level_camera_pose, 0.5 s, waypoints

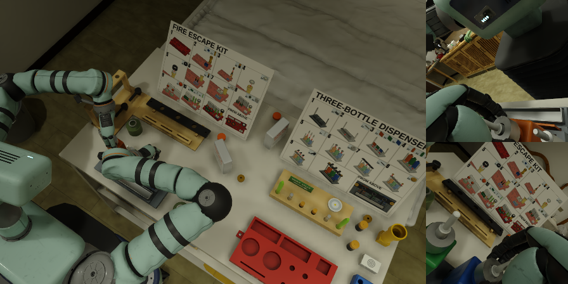R -204 1031 452, -1 100 0, 63 1 78, 24, tips 13 20 104, 20 56 105, 5 57 105. L -331 1029 532, 1 100 0, -23 1 97, 24, tips 13 -20 104, 20 -57 106, 5 -57 105. Base. Camera 1192, 0 89 45, 100 0 0
R449758363499600500563501578024t500500500i500500500m500500500 L417757383501600500477501597024t500500500i500500500m500500500 B500500500

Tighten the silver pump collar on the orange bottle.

R449758363500600500575500567009t503521494i498489497m500491497 L417757383501600500487500599010t501479494i499511497m500509496
